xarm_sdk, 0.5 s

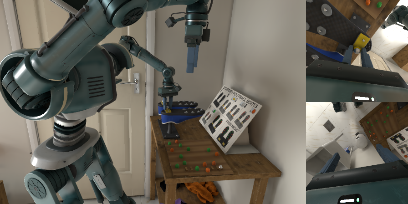R 413 52 487, 0 0 -100, 0 100 0, 110. L 245 509 169, 1 0 -100, -75 -66 0, 25. Base. Camera 475 -613 583, -26 91 -32, 96 28 2
right.set_servo_cartesian([413.3, 52.2, 487.1, -180.0, 0.0, -180.0])
right.set_gripper_position(850)
left.set_servo_cartesian([244.9, 508.7, 169.5, -179.8, -0.4, -48.9])
left.set_gripper_position(193)
base.move(0.0, 0.0, 0.0)

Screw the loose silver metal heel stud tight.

right.set_servo_cartesian([413.1, 52.5, 487.0, -180.0, 0.0, -180.0])
left.set_servo_cartesian([244.9, 508.7, 169.5, -179.8, -0.4, -51.2])
left.set_gripper_position(0)
base.move(0.1, -0.1, 0.0)
